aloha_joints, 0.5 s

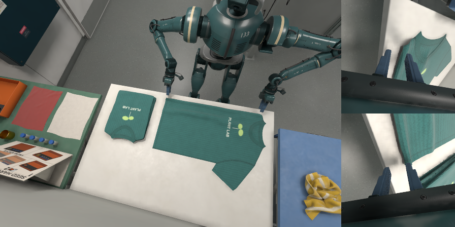R joints -43 52 5 140 -163 59 -48, 305 -314 835, 57 0 -82, 82 -1 57, 32. L joints 71 90 -125 140 2 -51 -1, 304 323 837, 57 1 -82, 82 0 57, 30. Torso joints 416. Base. Camera 835 -108 1886, -33 -14 -93, -23 97 -6
[1.239, 1.566, -2.173, 2.445, 0.039, -0.886, -0.022, 0.27, -0.752, 0.903, 0.091, 2.443, -2.837, 1.029, -0.846, 0.29, 0.416, 0.000, 0.000, 0.000]

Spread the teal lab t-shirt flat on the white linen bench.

[1.362, 1.530, -2.042, 2.405, 0.545, -0.942, -0.321, 0.46, -0.446, 1.023, -0.009, 2.401, -2.558, 1.265, -0.838, 0.45, 0.416, 0.000, 0.000, 0.000]
